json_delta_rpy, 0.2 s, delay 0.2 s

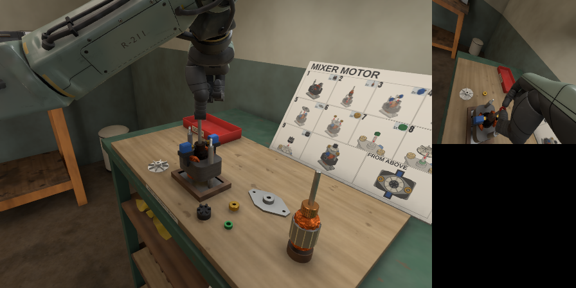R 637 120 182, 0 0 -100, 29 96 0, 2, tips 23 40 129, 24 68 131, 8 53 78, -13 50 70. Camera 524 -346 350, 27 86 -43, 96 -29 2

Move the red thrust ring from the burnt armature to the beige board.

{"arm": {"position": {"x": -0.5, "y": 0.5, "z": 0.1}, "grip": 0.00, "thumb": {"thumb_x": 0.0, "thumb_y": 0.9, "thumb_z": -0.5}, "middle": {"middle_x": 0.0, "middle_y": 0.2, "middle_z": -2.5}, "ring": {"ring_x": 0.0, "ring_y": 1.9, "ring_z": -0.7}}}
